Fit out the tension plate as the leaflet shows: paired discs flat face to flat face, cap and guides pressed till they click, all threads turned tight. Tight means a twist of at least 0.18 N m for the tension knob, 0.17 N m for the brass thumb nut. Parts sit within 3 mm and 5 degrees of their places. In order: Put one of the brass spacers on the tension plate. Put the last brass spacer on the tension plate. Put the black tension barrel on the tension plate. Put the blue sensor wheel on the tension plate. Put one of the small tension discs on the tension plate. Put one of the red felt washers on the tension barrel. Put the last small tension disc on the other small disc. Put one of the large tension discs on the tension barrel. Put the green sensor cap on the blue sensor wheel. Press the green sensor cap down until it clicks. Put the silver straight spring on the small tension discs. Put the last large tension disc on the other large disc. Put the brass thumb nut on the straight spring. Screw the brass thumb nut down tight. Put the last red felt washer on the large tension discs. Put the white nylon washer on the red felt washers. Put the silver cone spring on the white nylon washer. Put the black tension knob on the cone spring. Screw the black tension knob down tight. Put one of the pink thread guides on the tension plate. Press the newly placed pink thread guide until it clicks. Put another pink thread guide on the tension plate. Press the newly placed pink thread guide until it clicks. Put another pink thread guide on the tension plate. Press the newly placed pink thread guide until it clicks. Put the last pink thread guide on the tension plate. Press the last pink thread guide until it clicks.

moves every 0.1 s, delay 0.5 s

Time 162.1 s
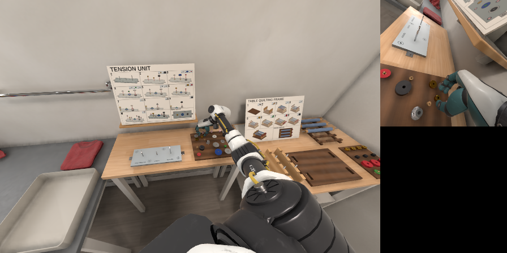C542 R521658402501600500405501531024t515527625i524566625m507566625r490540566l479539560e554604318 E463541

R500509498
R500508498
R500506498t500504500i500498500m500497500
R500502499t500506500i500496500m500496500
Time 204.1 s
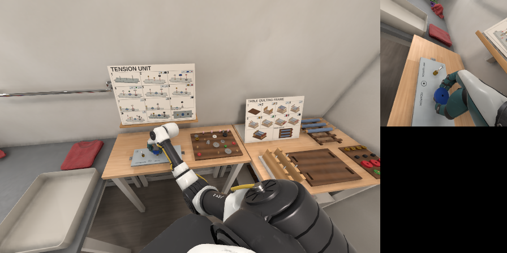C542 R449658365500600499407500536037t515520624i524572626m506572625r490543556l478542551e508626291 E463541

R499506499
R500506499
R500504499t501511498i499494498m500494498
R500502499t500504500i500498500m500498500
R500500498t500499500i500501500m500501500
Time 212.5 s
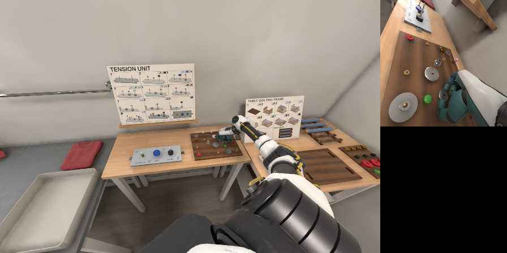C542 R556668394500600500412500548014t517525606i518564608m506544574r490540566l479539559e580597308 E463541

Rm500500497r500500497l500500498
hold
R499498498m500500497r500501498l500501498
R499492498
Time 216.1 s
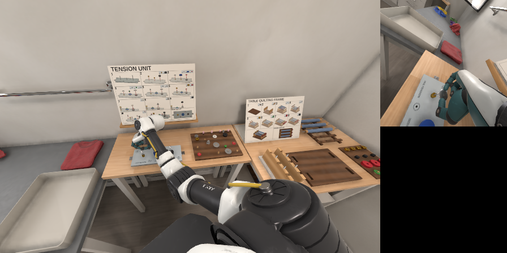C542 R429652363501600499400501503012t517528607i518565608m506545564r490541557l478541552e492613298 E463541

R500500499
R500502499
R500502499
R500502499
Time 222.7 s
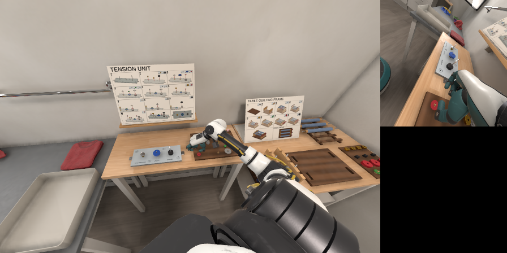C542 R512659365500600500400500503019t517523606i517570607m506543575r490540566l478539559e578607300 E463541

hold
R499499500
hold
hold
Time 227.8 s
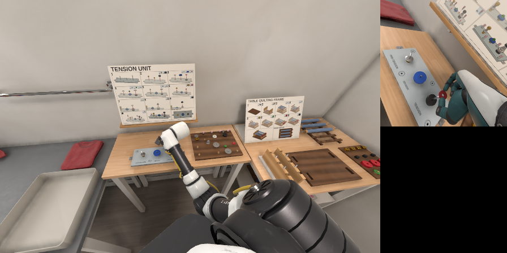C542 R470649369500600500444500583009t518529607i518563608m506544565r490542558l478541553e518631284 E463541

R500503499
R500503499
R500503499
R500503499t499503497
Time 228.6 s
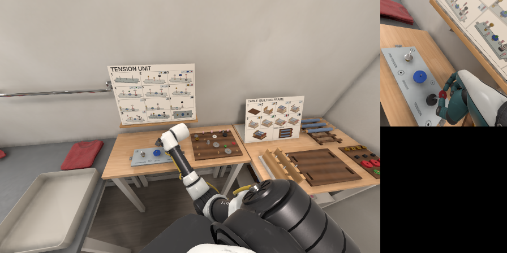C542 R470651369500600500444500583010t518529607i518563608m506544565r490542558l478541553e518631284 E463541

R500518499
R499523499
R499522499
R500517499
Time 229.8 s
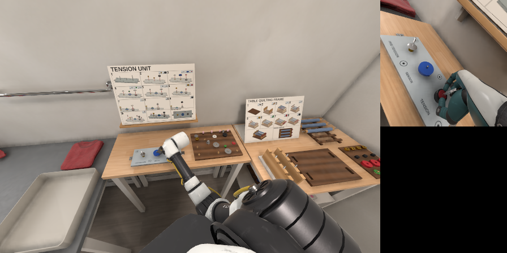C542 R470664369500600500444500583010t517529607i518563608m506544565r490542558l478541553e520633281 E463541

Rm500500505
Rm500500503r500501503l500500503
Rm500500502r500500502
R504494501500498500500t500498500i499502500
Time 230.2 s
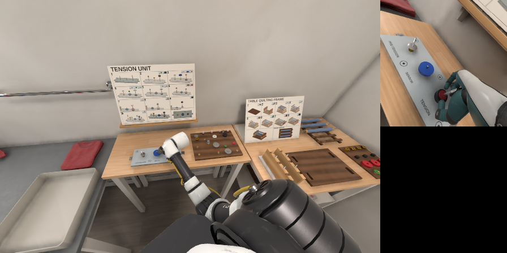C542 R470665369500600500444500583018t517524607i517570608m506544568r490540560l479540554e520633280 E463541

R513486504500495500500m500500501l500500501
R526483508500492500500
R540487513500491500500r500500501
R549492517500489500500
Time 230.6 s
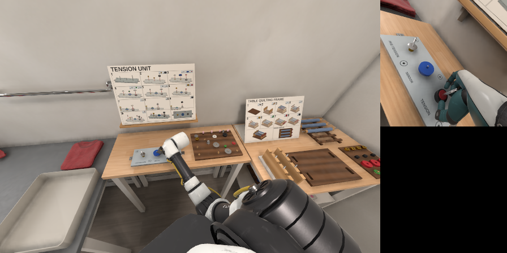C542 R470665369500600500444500583019t516523607i517570608m506543573r490541565l478539559e520633280 E463541

R552494519500488501500
R551497519500489501500
R551500519500489500500
R546501523500489500500
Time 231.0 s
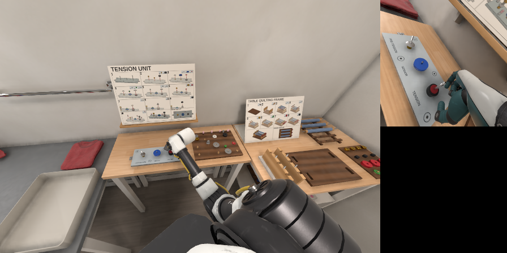C542 R481660373501600500436501577022t517522607i517572608m506543574r490540566l478539559e533631287 E463541

R540501532500487500500
R526500538500487500500
R507500537500488500500
R494500535500488500500
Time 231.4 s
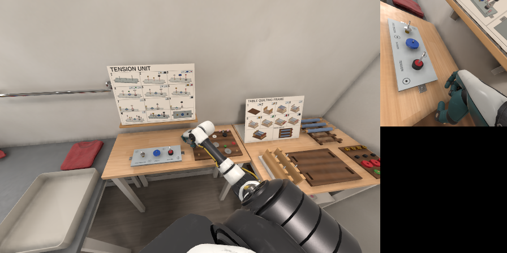C542 R503659381500600500423500564022t517522607i517572608m506543574r490540566l478539559e560621297 E463541

R491502529501487500500
R492506520501487500500
R494508511501490499500
R497503503501495499500
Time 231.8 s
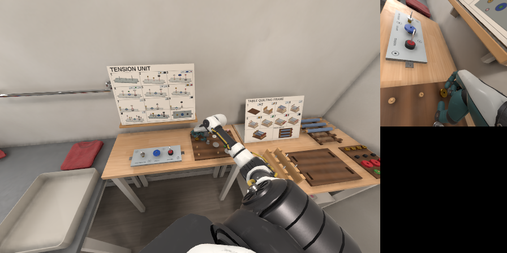C542 R514660396500600499413500549022t517522607i517572608m506543574r490540566l478539559e558611310 E463541

hold
R501498498500500500500
hold
R499498498
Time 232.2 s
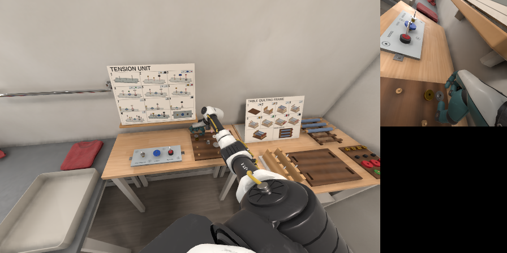C542 R511663406500600499406500533022t517522607i517572608m506543574r490540566l478539559e541603322 E463541

hold
hold
hold
hold
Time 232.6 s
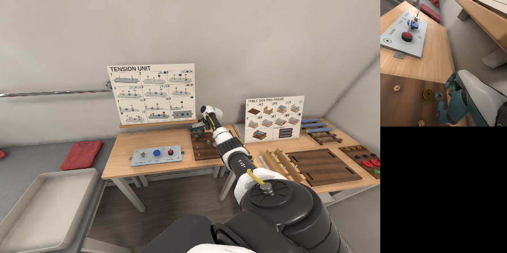C542 R511664407500600499405500531022t517522607i517572608m506543574r490540566l478539559e540602324 E463541

R501497497
hold
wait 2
R500501498
R500504498
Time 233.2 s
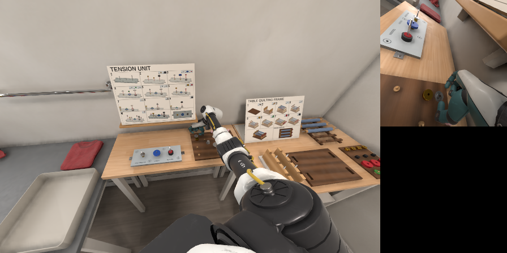C542 R511664406500600500405500532022t517522607i517572608m506543574r490540566l478539559e540602323 E463541

R499507497
R499508498
R499506498
R500503498t501505500i501495500
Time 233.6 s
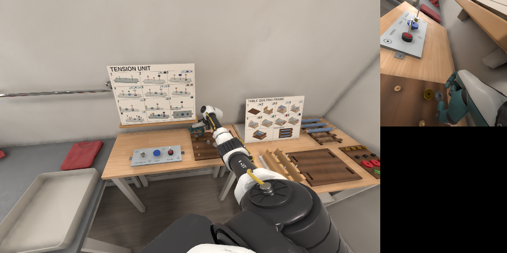C542 R512664406500600500405500532022t517522607i517572608m506543574r490540566l478539559e540602323 E463541

R500501498
R500500498i501495500
Ri500495500
Ri500495500
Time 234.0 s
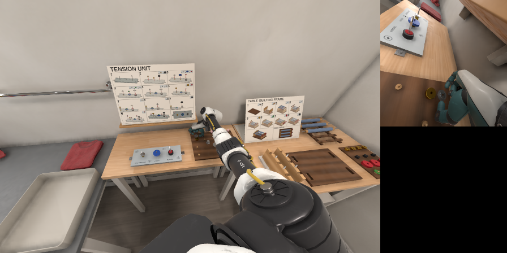C542 R511668406500600499405500532022t517522607i517572608m506543574r490540566l478539559e538601324 E463541

Rt500502499i500495500
Rt499499500i500499500
Rt500502499i501498499m500500498r500500498l501500499
Rt500503499i501497499m500500497r500500497l501500497
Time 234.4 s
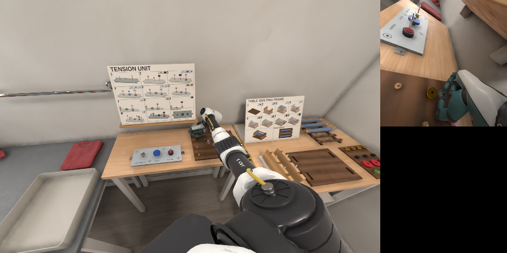C542 R511669407500600500405500532015t517526607i518567608m506543574r490540566l478539559e537601325 E463541

Rt500504499i500496499m500500497
Ri500495499m500500497r500500497l500500497
Rm500500497r500500497
Rm500500497l500500498
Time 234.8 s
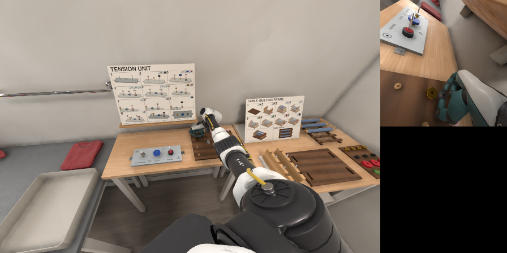C542 R511669407500600500405500532013t517526607i518564607m506543574r490540566l479539559e537601325 E463541

Rm500500497r500500497l500501498
hold
R500499497t500503498i501495498m500500497r499501498l500501498
R500492497
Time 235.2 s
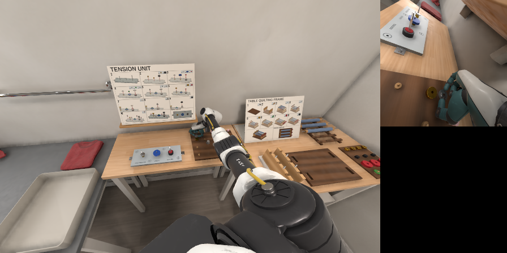C542 R511669407500600500405500532013t517527607i517565608m506544570r491540562l479539556e537601325 E463541

R501484496
R503478492500499500500m500501499r500501499l500501499
R505478483
R507485471500499500500
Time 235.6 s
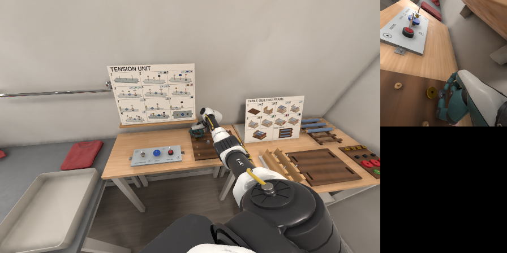C542 R511669407500600500405500532013t517527607i517565608m506544566r490540559l479540553e537601325 E463541

R508492461500498500500
R503495454
R493493451500498501500
R480490452499497501500
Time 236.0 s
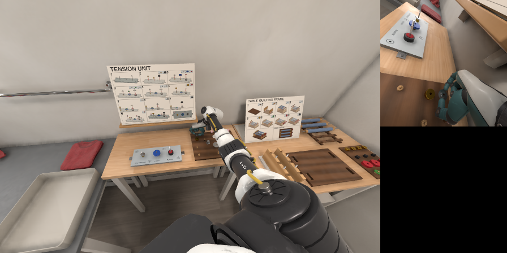C542 R512663404500600500405500531013t518527607i518565608m506544564r490541558l478541552e542604322 E463541

R465484460499496500500
R455480471499496500500
R451478480499496500500
R448478486500496500500
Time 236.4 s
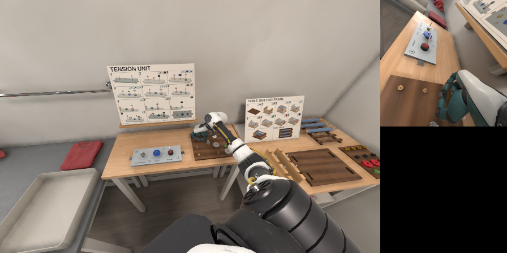C542 R514659388501600500404501529013t518527607i518565608m506545564r490542558l478542552e561610310 E463541

R446481489500496500500
R445485490500496500500
R444490490500496500500
R445495490500495500500
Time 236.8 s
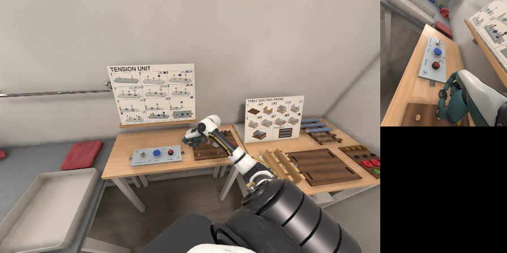C542 R496652372500600500403501523013t518527607i518565608m506545564r490542558l478542552e560617302 E463541

R445500491500495500500
R444504492500495500500
R443505493501496500500
R445505493501496500500
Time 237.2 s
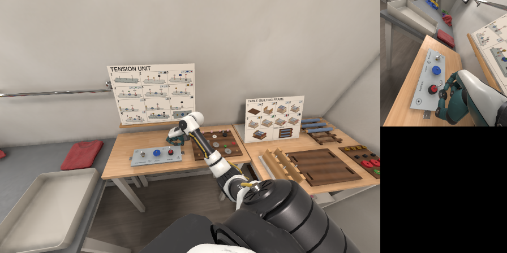C542 R473646368500600500401500517013t518527607i518565608m506545564r490542558l478542552e533624301 E463541

R445506493501495500500
R453508495501495501500
R467510496501496501500
R483509498500497500500
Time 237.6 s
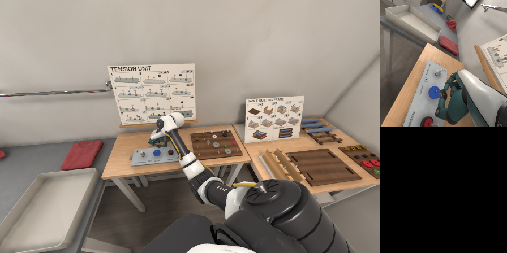C542 R449648365501600499401501510013t518527607i518565608m506545564r490542558l478542552e508621298 E463541

hold
R499499499
R500498498501500501500
hold
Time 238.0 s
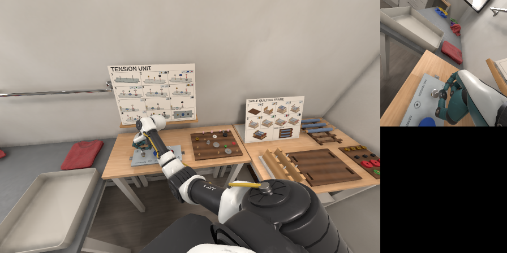C542 R430652363501600499400501503013t518527607i518565608m506545564r490542558l478542552e493614298 E463541

hold
R500499499
hold
hold
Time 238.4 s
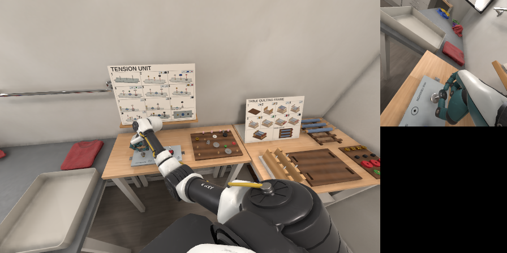C542 R428653363501600499400501501013t518527607i518565608m506545564r490542558l478542552e492613298 E463541

R500499500
hold
R500499500
hold
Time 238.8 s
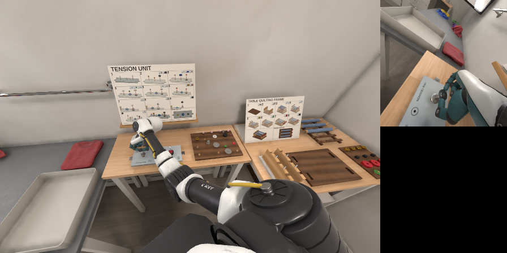C542 R428653363500600500400500501013t518527607i518565608m506545564r490542558l478542552e492613298 E463541

hold
hold
R500499498
R500501498
R500503498
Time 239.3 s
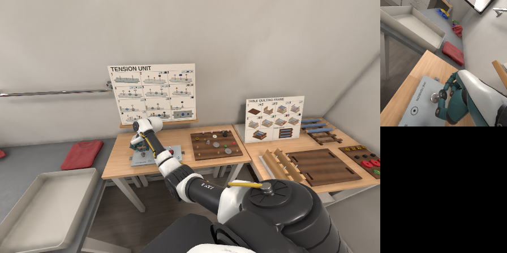C542 R428654363500600500400500501013t518527607i518565608m506545564r490542558l478542552e492613298 E463541

R500503499
R500503499
R500501499
hold
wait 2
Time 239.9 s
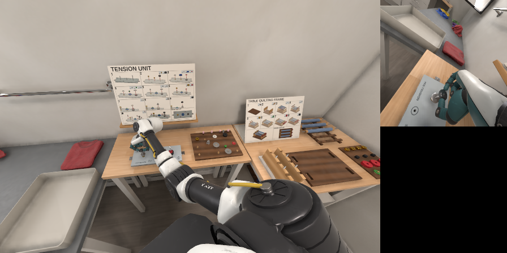C542 R428655363500600500400500501013t518527607i518565608m506545564r490542558l478542552e492613298 E463541

hold
hold
R499498498
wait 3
R500507498
R500516498
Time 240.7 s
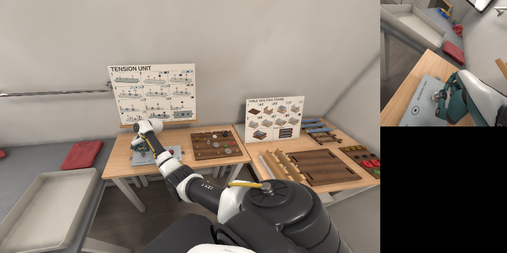C542 R428656363500600500400500501013t518527607i518565608m506545564r490542558l478542552e492614298 E463541

R500517499
R500511499t500502499i501496498
R500505499t500501500i500498500
Rt500499500i500501500
Rt500496500i500503500
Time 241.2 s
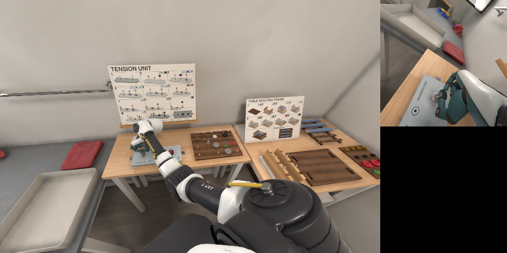C542 R428659363500600500400500501013t518527607i518565608m506545564r490542558l478542552e492614298 E463541

Rt499494500i499506500
Ri499507500m500499504r500500502l500499502
Rt499498499m500499507l501497503
Ri500502499m500499507r500499506l500499503
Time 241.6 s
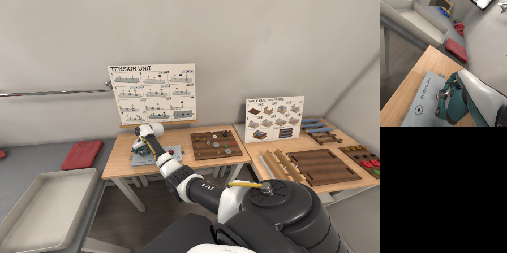C542 R428663363500600500400500501013t518527607i518565608m506545564r490542558l478542552e493614298 E463541

Rm500500505
R501496498500501500500t499496500i499505499m500500503r500499505l500500502
R503486499500504500500t499494501i499506500r500500502
R508475500500508500500m500500501r500500502l500500502
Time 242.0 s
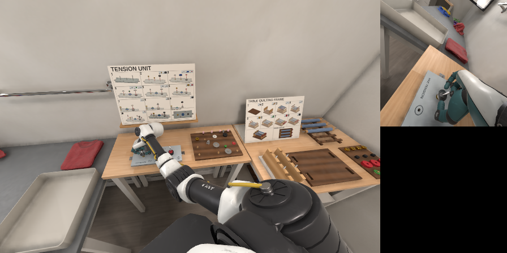C542 R428663363500600500400500501022t517521607i517571608m506544567r490542559l478541553e493614298 E463541

R523471501500512500500l500500502
R538473502500515499500
R548478504500515499500
R551483505500514500500l501500501
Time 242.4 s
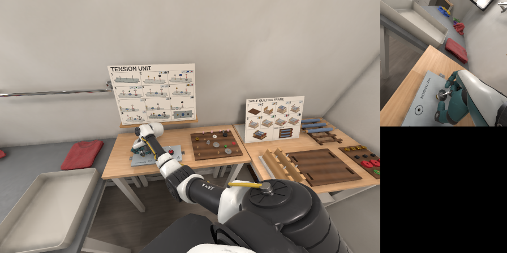C542 R429662363500600499400500502025t516519606i516575607m506543573r490540565l478540556e493615297 E463541

R553488505500514500500
R553490505500514500500
R553493504499513500500
R553495505499513499500
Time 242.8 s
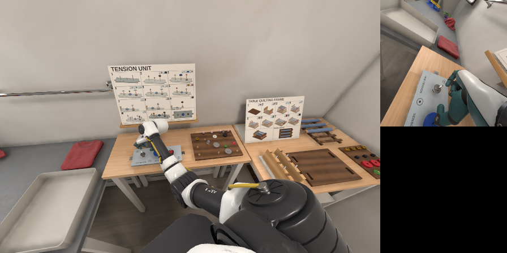C542 R440651364500600500402500521031t516515607i516578607m506543574r490540566l478539558e502622294 E463541

R553498506500514499500
R553501507500515500500
R553504507500515500500
R552506508500514500500
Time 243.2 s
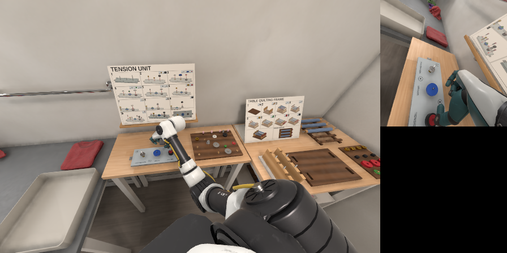C542 R463647367500600500409500541031t516515607i516578607m506543574r490540566l479539559e523628294 E463541

R551509509500514500500
R551510511500513500500
R551510512500512500500
R551509512500511499500
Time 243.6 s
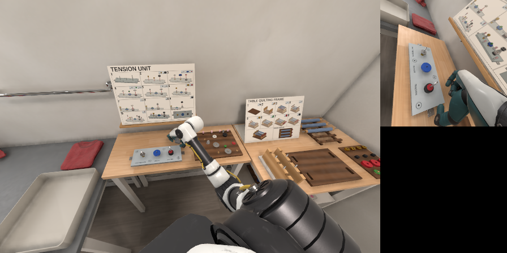C542 R486647370500600500420500560031t516515607i516578607m506543574r490540566l479539559e549626294 E463541

R550508512500510499500
R551508513500510500500
R550509513500510500500
R547510512500511500500
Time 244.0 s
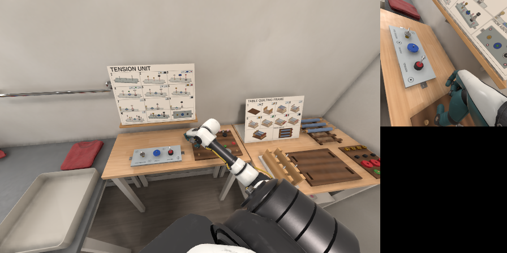C542 R508651375500600500434500575031t516515607i516578607m506543574r490540566l479539559e576613294 E463541

R535511508500511500500
R520510505501509499500
R508506502500505499500
R502502500500502500500
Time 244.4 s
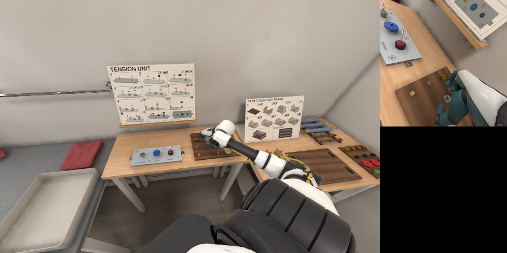C542 R530655381500600500446500584031t516515607i516578607m506543574r490540566l479539559e593593296 E463541

R500499499
hold
hold
hold
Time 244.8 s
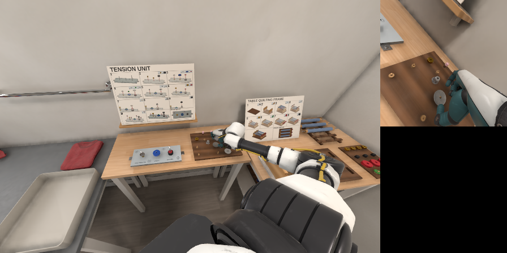C542 R543660384500600500458500591031t516515607i516578607m506543574r490540566l479539559e595590296 E463541

R499502500
R498505500
R498507500
R499508499
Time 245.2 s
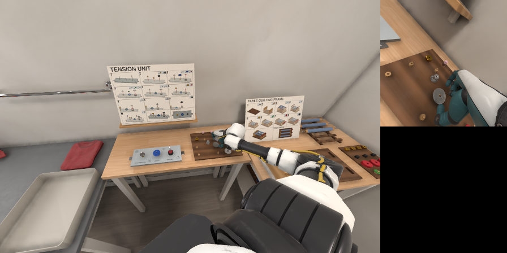C542 R544661384500600500459500591031t516515607i516578607m506543574r490540566l479539559e595590296 E463541

R499508499
R499505499t501504499i501495500
R499502499t501505499
R499500500i501495500
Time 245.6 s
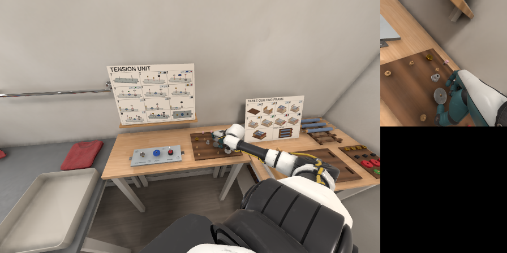C542 R544663384500600500459500591031t516515607i516578607m506543574r490540566l479539559e593594295 E463541

Rt500504500i500495500
R499499499t500503500i500495500
Rt500499500i500499500
Rt500501500i500498499m500500499r500500498l500500499
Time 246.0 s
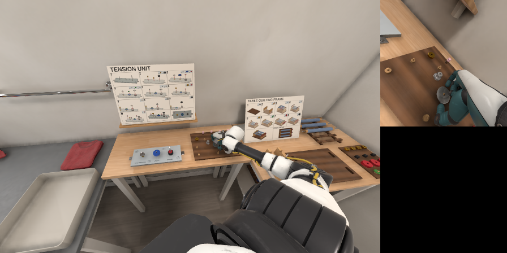C542 R544666384500600500459500591026t516518606i517575608m506543574r490540566l479539559e591598293 E463541

Rt500502499i500497498m500500497r500500497l500500497
Rt500504499i500496499
Ri501496499m500500497r500500497l501500498
Rt500504499m500500497r500500497l501501498
Rm500500497l500501498
Rm500500497r500500497l500500498
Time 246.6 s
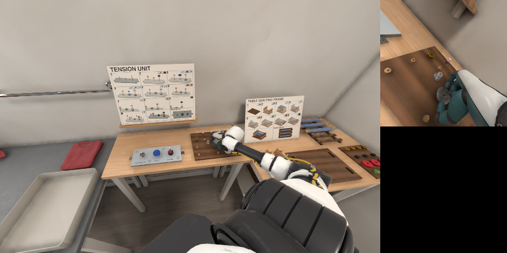C542 R543666384500600500459500591023t516520607i517572607m506543573r490540565l479540558e591599293 E463541

Ri500495499m500500497l500500498
hold
R500498500m500501498r500501498l500501499
R500488500
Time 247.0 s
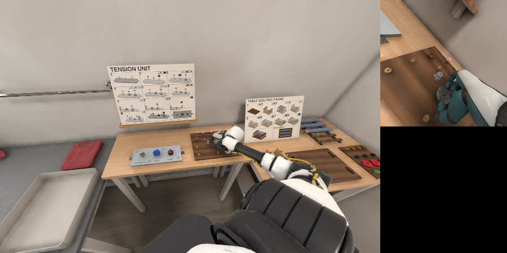C542 R543666384500600500459500591021t516521606i517571607m506543569r490540561l479540555e591599293 E463541

R498478499
R489477497500499499500r499501499
R478484494500497500500
R465488492500497500500
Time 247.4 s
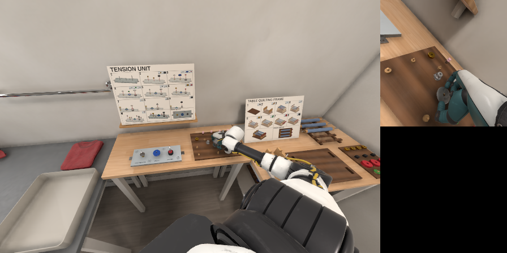C542 R543666384500600500459500591021t516522606i517571607m506543566r490540559l479540553e591598293 E463541

R455488490500497500500
R449488489500497500500
R448489489500497500500
R447489488500497500500
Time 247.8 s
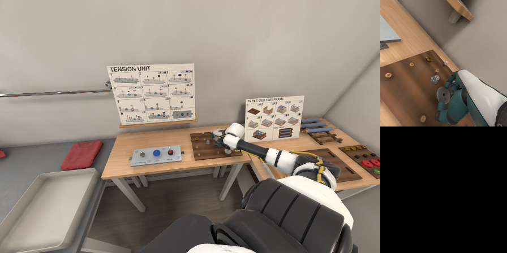C542 R541659384500600500458500591022t516522606i517571608m506544565r490542558l478541552e593593296 E463541

R449488488500497500500
R449488489500497500500
R449489489500497499500
R448490488500497500500
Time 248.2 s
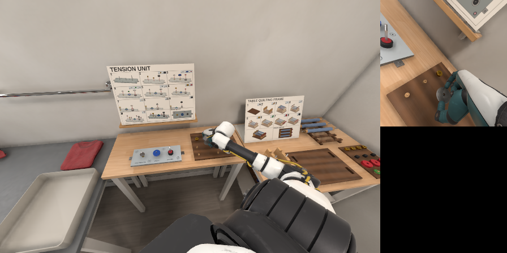C542 R522655380500600500454500589021t516522606i517571608m506544565r490542557l478541552e578612293 E463541

R449489488500497500500
R450489489500497500500
R453491489500497500500
R465498491500497500500
